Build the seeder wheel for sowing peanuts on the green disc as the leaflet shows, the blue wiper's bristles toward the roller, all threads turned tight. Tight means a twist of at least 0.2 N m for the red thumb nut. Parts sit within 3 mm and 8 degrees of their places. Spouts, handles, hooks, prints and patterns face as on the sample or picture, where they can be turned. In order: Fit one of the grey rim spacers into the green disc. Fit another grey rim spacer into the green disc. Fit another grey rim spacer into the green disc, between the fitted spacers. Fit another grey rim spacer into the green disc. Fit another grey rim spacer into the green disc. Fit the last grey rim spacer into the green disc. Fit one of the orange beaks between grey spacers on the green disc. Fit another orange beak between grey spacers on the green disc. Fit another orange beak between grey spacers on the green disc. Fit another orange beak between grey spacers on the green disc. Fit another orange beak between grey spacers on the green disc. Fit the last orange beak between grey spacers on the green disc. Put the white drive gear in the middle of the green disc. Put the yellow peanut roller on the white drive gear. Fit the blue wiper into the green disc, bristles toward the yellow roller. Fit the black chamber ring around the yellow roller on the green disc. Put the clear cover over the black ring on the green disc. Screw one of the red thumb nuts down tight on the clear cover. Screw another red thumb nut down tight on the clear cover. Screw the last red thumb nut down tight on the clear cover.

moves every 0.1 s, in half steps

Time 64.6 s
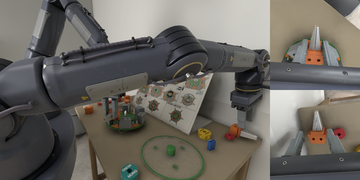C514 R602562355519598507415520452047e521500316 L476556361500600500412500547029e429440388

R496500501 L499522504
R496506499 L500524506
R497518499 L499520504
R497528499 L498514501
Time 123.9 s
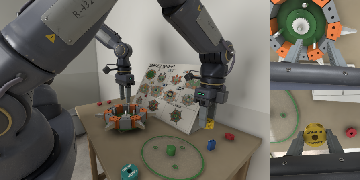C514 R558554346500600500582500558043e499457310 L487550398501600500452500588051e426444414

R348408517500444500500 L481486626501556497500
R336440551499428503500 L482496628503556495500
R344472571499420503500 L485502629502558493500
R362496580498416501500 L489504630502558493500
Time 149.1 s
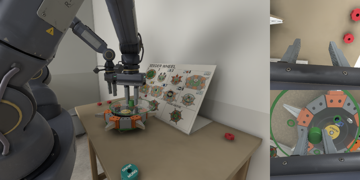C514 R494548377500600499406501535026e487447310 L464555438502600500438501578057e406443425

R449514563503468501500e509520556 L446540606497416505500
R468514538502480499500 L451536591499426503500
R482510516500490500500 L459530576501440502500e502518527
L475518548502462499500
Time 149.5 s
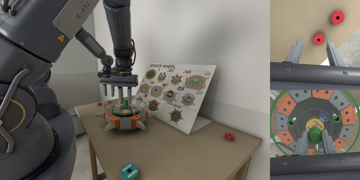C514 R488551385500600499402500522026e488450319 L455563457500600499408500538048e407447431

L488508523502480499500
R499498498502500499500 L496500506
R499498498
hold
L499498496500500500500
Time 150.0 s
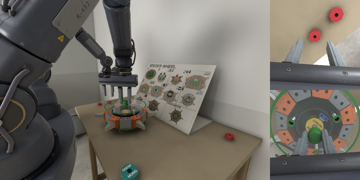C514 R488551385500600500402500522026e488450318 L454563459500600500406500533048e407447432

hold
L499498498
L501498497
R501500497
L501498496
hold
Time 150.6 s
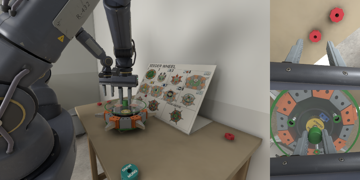C514 R489551385500600500402500522026e488450318 L454563458500600500406500533048e408447432

hold
hold
R499500496
R497504497
R499508498 L499502498
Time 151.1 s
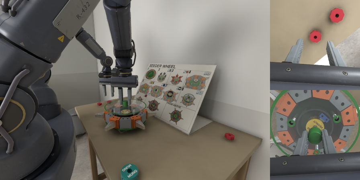C514 R488552384500600500402500522026e488450319 L454563458500600500406500533048e408447432

R499512498 L497510499
R499512498 L497524499
R497514499 L499536498
R497516499 L499540498
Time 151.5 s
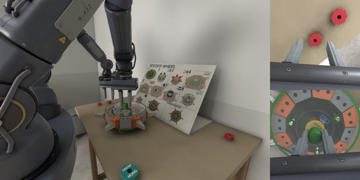C514 R489555385500600500402500522026e489451320 L454570458500600500406500533048e410449434

R499516498 L499540498
R499512498 L499528498
L499514498
R499502496
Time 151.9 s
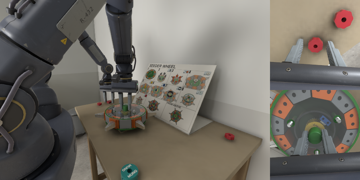C514 R489557385500600500402500522026e490452321 L454575458500600500406500533048e414452436

L497500499
hold
L499498498500500500460
L499498498500500500460
R499500498 L499498498500500500460
hold
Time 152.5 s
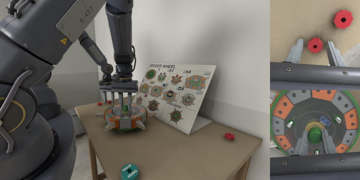C514 R489557385500600500402500522026e490452321 L454575458500600500406500533048e414453436

hold
L499498498500500500464
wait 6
R499500498500500500510
R499500498500500500508
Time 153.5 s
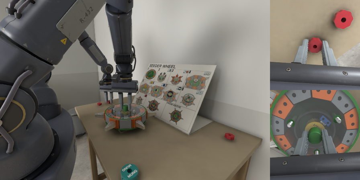C514 R489557385500600500402500522026e490452321 L454575458500600499406500533027e414453436

hold
hold
R499498498 L499492498
R499494498 L501482496
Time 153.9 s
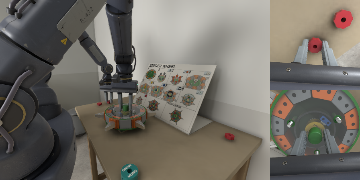C514 R489558385500600500402500522034e490452321 L454575458500600499406500533027e414452436

R499484496 L508462485502490499500
R499472496 L517440469502476499500
R501468496 L533422445500458500500
R503470495 L552414418500438500500
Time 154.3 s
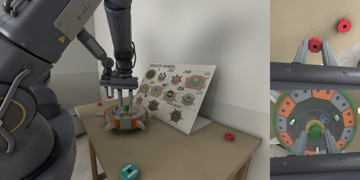C514 R489553384500600500402500522034e489451319 L458563452500600500401500516027e411446428

R516480484500494500500 L563416400500422500500
R536488468500488500500 L570418390500412500500
R559496448500482500500 L569434388498412501500
R579498433500474500500 L569458388498412501500
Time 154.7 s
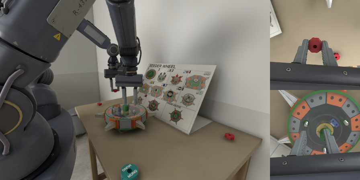C514 R496550378500600500401500514034e490450312 L472547430500600500410500457027e412440415

R592500426500470500500 L569480388500410500500e548496453
R600500426500468500500 L572492389500410500500
R605498433499468498500 L564498398499418498500
R606498439499468498500 L554500413499430498500
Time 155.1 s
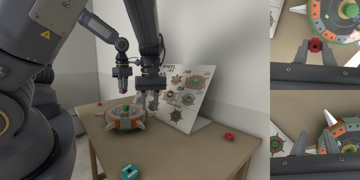C514 R517550363500600500400500491034e494451299 L486544407499600500452500412027e422440404

R608498449500466500514 L537500438499448498500e535506447
R607500460500468500500 L519498467500470500500e521504460
R612502468499468498500 L508498487500486500500e510502478
R613506479499468498500
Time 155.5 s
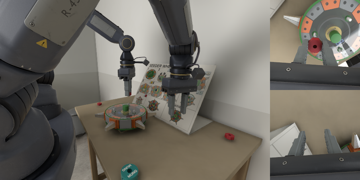C514 R540550353499600500405500468045e501458294 L491544397500600500477500403027e427440395

R618514489499466498500 L498500501
R621524497499466498500
R619534504499468498500
R616538509499470498500
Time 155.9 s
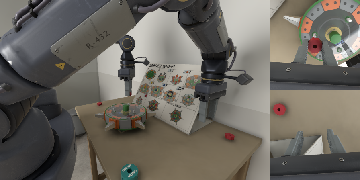C514 R566555351499600500416499446048e512473299 L492544397500600500477500403027e427440395

R609536513499472498500
R591530515501476497500
R567524512501482497500
R537514509499490498500
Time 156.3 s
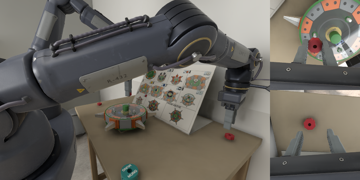C514 R586563352499600500426500433048e520493311 L492544397500600500477500403027e427440395

R514504506
R503498503499498498500
hold
hold
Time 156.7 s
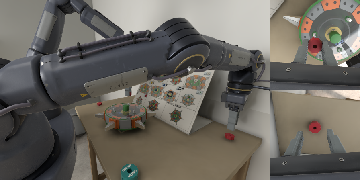C514 R589563353500600500428500431048e520497315 L492544397500600500477500403027e427440395

hold
hold
hold
R494498502 L496498501
hold
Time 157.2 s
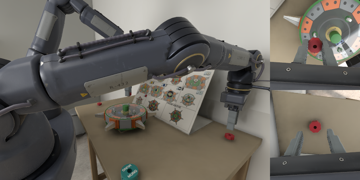C514 R588563353500600500428500431048e520497315 L491544397500600500477500403027e427440395

L496500501
hold
hold
L498502501
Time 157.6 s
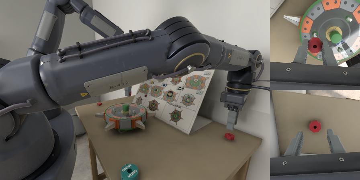C514 R588563353500600500428500431048e520497315 L491545398500600500477500403027e427440395

L497506499e507500489
R496498501 L496516499e515504481
L496526499e519506475
R496502499 L498532501e524510478
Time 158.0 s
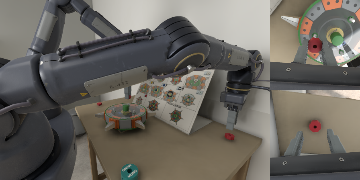C514 R588563353500600500428500431048e520497315 L491549398499600500477500403027e430441391

R497508499 L498530501e523510486
R497522499 L498522501499498498500
R498536501 L498512501
R498542501 L498506501
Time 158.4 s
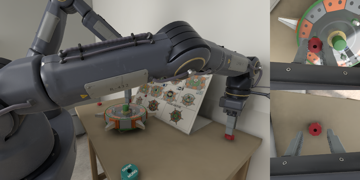C514 R588569353500600500428500431048e521499315 L491553398500600500478500403027e433442389

R497540499 L498504501
R497528499 L497504499
R496514499 L497504499
hold
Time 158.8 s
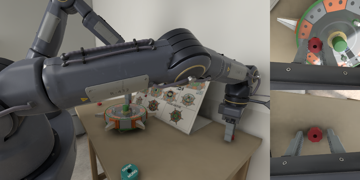C514 R588575353500600500428500431048e521502315 L491554397500600500478500403027e433443389

L498500501
R498498501
R498498501500498500460
R496498501500498500460
R497498499500500500460
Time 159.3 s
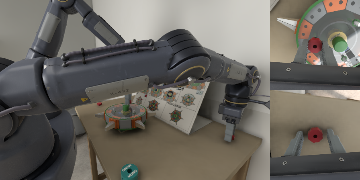C514 R588575353500600500428500430048e521502315 L491555398500600500478500403027e433443389

R497498499500500500460
R497498499500500500468
hold
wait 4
L498504501
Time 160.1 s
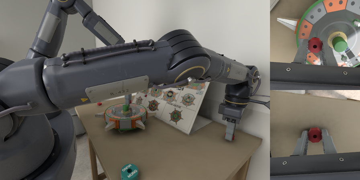C514 R588575353500600500428500430026e521502315 L491555398500600500478500403027e433443389

L498510501
L496512499
L496508499500506500500
L496504501500532500500
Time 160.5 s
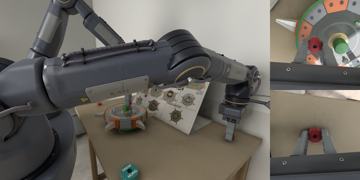C514 R588575353500600500428500430026e521502315 L491556398500600500476500403027e434443389

L496504501500564500500
L496504501500592500500
L496504501500612500500
L496504501500622500500
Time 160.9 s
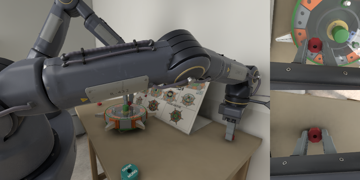C514 R588575353500600500428500430026e521502315 L491556398500600500425500434027e434444396

L496504501500624500500
L496504501500624500500
L496504501500624500500
L496504501500622500500
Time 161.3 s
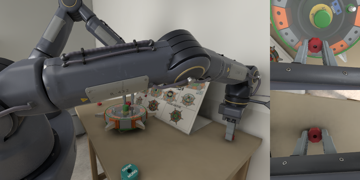C514 R588575353500600500428500430026e521502315 L491556398500600500402500518027e433445405

L496504501500622500500e500516546
L496504501500624500500
L496504501500622500500
L496504501500624500500
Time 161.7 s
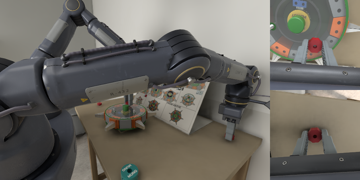C514 R588575353500600500428500430026e521502315 L491556398500600500452500588027e433448414

L496504501500622500500
L496504501500624500500
L496504501500624500500
L496504501500624500500
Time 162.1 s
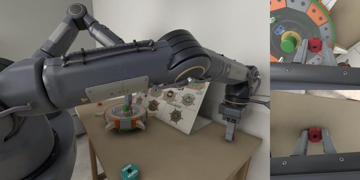C514 R588575353500600500428500430026e521502315 L491556398500600500539500592027e432451421

L496504501500622500500
L496504501500624500500e503528541
L496504501500622500500
L496504501498622501500
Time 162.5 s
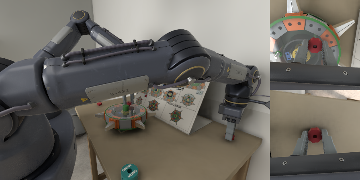C514 R588575353500600500428500430026e521502315 L491557398500600500596500528027e432456428

L496504501500624500500
L496504501500622500500
L496504501500622500500
L496504501500624500500
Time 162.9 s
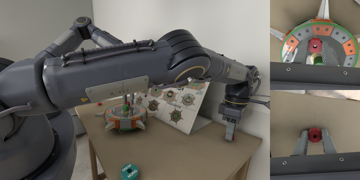C514 R588575353500600500428500430026e521502315 L491557398500600500582500443027e433461434

L496504501500620500500
L496504501500606500500e505534528
L496504501500584500500
L496504501500548500500
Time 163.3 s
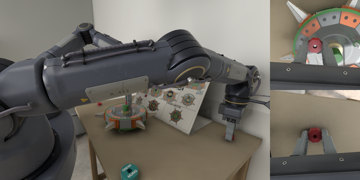C514 R588575353500600500428500430026e521502315 L491557398500600500520500402027e433466439

hold
hold
hold
L496504501500502500512
hold
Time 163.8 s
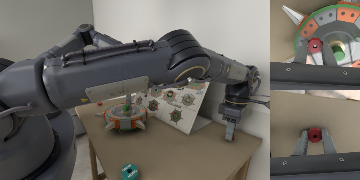C514 R588575353500600500428500430026e521502315 L491557398500600500512500401027e433467440

hold
hold
hold
hold
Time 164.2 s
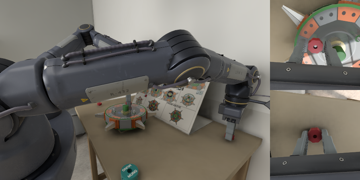C514 R588575353500600500428500430026e521502315 L491557398500600500512500401039e433467440

L497498499500482500500
L497498499500452500500
L500496500500420500500
L499496498500396500500
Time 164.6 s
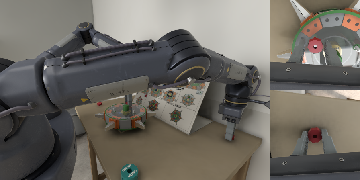C514 R588575353500600500428500430026e521502315 L491557398500600500543500410039e433464438

L497498499500384500500
L497498499500380500500e501478477
L498498501500380500500
L498498501500378500500
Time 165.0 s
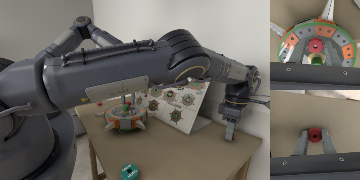C514 R588575353500600500428500430026e521502315 L491557398500600500597500475039e432459432

L497498499500378500500
L497498499500376500500
L498498501501378502500
L498498501500380500500
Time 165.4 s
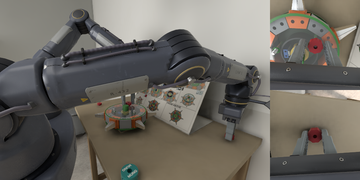C514 R588575353500600500428500430026e521502315 L491557398500600500580500560039e432454425

L498498501500378500500
L497500499500378500500e504488473
L499500498500378500500
L498498501500380500500
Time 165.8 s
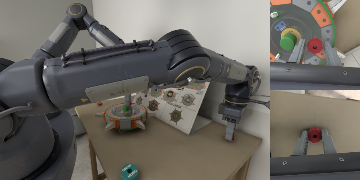C514 R588575353500600500428500430026e521502315 L491557398500600500503500600039e433450418

L498498501500380500500
L498498501500380500500
L497500499500378500500
L497498499500378500500
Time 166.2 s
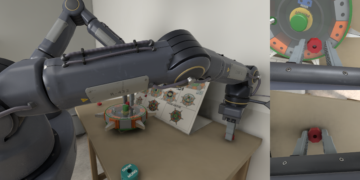C514 R588575353500600500428500430026e521502315 L491557398500600500424500565039e433447410

L498500501500378500500
L498500501500378500500
L497500499500378500500
L497498499500380500500e507494462
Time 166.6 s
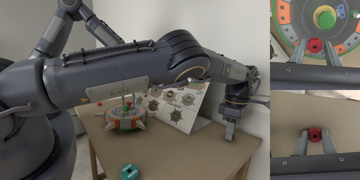C514 R588575353500600500428500430026e521502315 L491557398500600500402500481039e434445401

L498498501502388499500
L498498501502406499500
L497500499500434500462
L498500501500470500500
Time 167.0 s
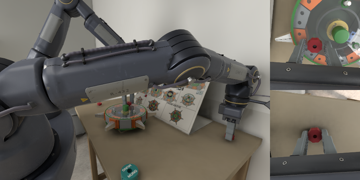C514 R588575353500600500428500430026e521502315 L491557397500600500436500423039e434444394

L498498501
L498498501500500500500
hold
hold
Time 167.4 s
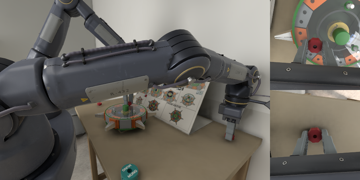C514 R588575353500600500428500430026e521502315 L491557398500600500439500421027e434444394

L496498501500518500500
L496500501500548500500
L496500499500578500500
L496500499500602500500
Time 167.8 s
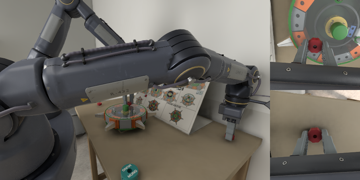C514 R588575353500600500428500430026e521502315 L491557398500600500417500444027e434444397

L496500499500618500500
L496500499500620500500e497512551
L496500499498622501500
L496500499498622501500
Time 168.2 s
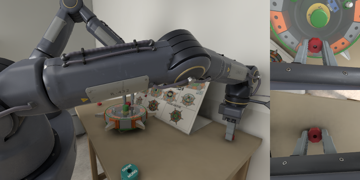C514 R588575353500600500428500430026e521502315 L491557398500600500404500529027e433446407

L496500499500622500500
L496500499500622500500
L496500499500622500500
L496500499501620502500
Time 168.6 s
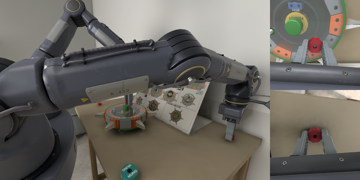C514 R588575353500600500428500430026e521502315 L491557398501600500462500593027e433448415

L496500499501622502500
L496500499500620500500
L496500499500620500500
L496500501501622502500
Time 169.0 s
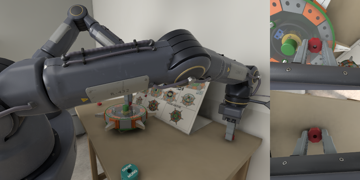C514 R588575353500600500428500430026e521502315 L491557397500600500549500587027e432452422

L496500501500622500500
L496500501500620500500e501528537
L496500501500622500500
L496500501500620500500
